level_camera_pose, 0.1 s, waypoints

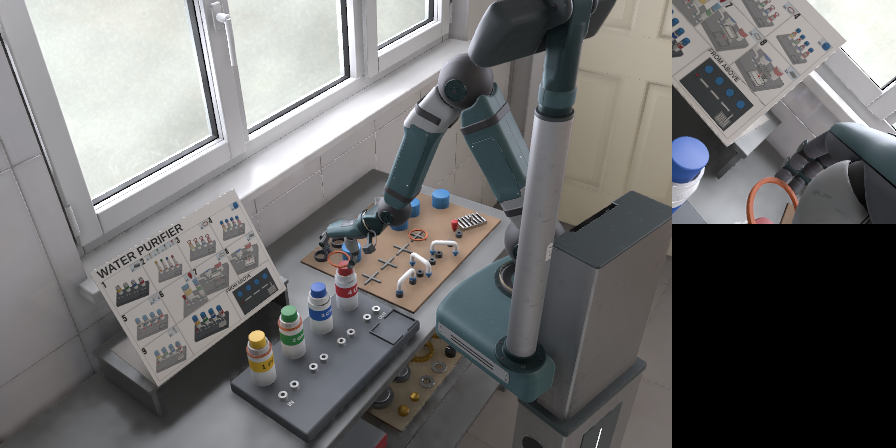R -55 973 1251, -16 98 11, -83 -19 52, 51, tips 15 12 124, 21 78 125, 4 78 125. Base. Camera 1166, -4 57 82, 100 6 0
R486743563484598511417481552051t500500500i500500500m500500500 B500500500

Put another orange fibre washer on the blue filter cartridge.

R477744549482598510414479546036t500511499i500493499m500496499
